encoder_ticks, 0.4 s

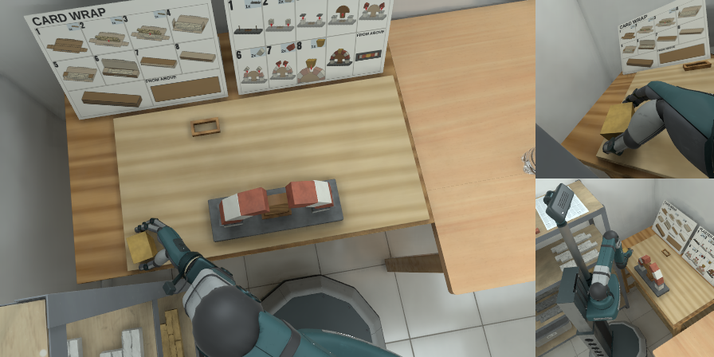R joints -77 66 109 -61 70, 160 598 61, -41 75 -52, 88 48 0, 77, tips 15 0 125, 21 91 126, 4 92 126. Torso joints 738. Base. Camera 216 297 1087, 21 7 -98, 35 -94 1
1172,2796,3293,1356,2843,77,15,0,125,21,91,126,4,92,126,738,0,0,2048

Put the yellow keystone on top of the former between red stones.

1173,2802,3288,1355,2842,66,15,4,125,21,85,126,4,85,126,738,0,0,2048
